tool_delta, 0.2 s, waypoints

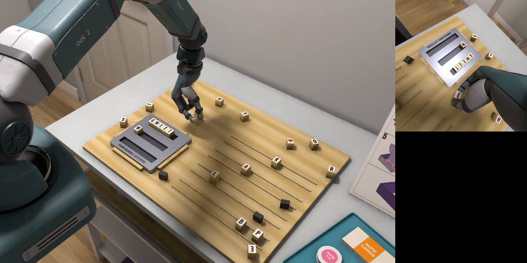R -15 731 860, 45 78 -43, -69 61 39, 8, tips 15 31 124, 16 64 126, 6 44 69. Base. Camera 1627, -1 68 74, 100 1 0

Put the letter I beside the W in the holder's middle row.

R530533479501484454492t500505499i500495498m500500500
